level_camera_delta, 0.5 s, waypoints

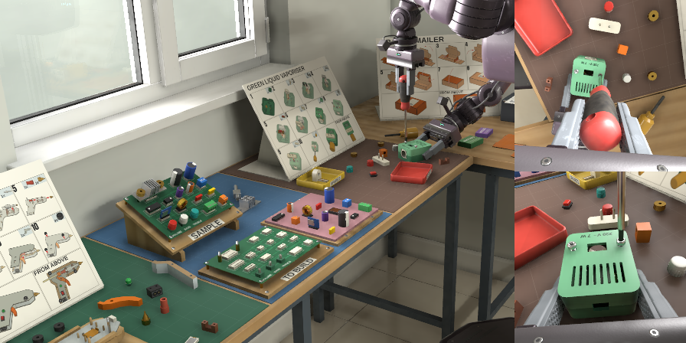R 441 721 1982, -81 45 -38, -42 1 91, 66. L 399 527 1989, 1 100 0, -50 0 87, 33. Base. Camera 1478, -2 36 93, 100 6 0

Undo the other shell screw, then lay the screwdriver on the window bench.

R500499500501499500490 L480492467507519509496 B500500500
